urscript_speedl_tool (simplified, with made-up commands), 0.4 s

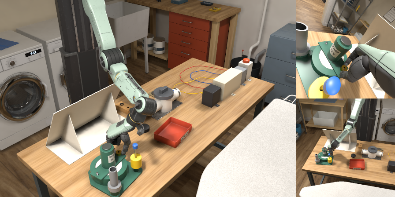R -140 896 1005, 0 100 0, -99 0 10, 10, tips 21 36 149, 20 77 151, 8 54 84, -14 50 74. Base. Camera 1819, -1 53 85, 100 1 0

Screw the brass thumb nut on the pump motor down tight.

speedl(in_tool([0.000, 0.000, 0.000, 0.00, 0.00, 0.00]), a=5)
rq_move(221)
set_thumb([-0.030, -0.015, 0.003])
set_index([0.023, 0.016, 0.003])
set_middle([0.000, 0.000, 0.000])
set_ring([0.000, 0.000, 0.000])
set_base([0.000, 0.000, 0.000])
